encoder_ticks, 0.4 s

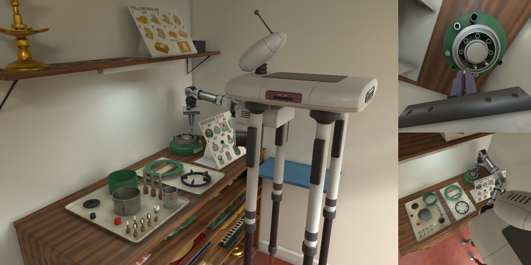R joints 61 98 -84 65 -84 99 -125, 799 -299 1036, 0 1 -100, 77 64 0, 6. Torso joints 665. Base. Camera -401 1225 1613, 57 -76 -31, -80 -59 -2
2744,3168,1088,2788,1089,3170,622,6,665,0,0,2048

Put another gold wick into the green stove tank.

2746,3150,1080,2797,1082,3154,627,0,665,0,0,2048
